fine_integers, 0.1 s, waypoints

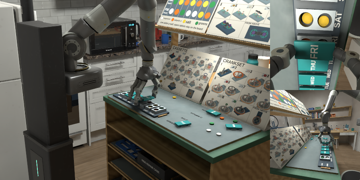R 504 -19 82, 0 1 -100, -99 15 0, 67, tips 0 -48 175, 30 94 176, 0 42 175, -30 97 176. Base. Camera -734 -1243 702, 65 69 -32, 73 -68 0
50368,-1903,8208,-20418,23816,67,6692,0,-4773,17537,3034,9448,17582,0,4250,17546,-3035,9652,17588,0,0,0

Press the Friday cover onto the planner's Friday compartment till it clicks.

50358,-1621,7208,-20369,23849,70,5304,0,-1769,16838,3034,9411,17598,0,94,15989,-3034,9614,17606,86,0,-6
